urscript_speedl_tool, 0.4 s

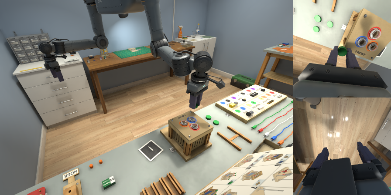R -650 392 912, 0 100 0, -76 0 65, 94. L 208 402 541, 0 100 0, -76 0 -66, 29. Base. Camera 565, -3 54 84, 100 5 0

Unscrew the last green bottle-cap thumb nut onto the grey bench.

speedl(in_tool([0.000, 0.000, 0.000, 0.00, 0.00, 0.00]), a=5) # right
rq_move(0) # right
speedl(in_tool([0.008, -0.131, 0.032, -0.01, 0.01, 1.95]), a=5) # left
rq_move(203) # left
set_base([0.000, 0.000, 0.000])
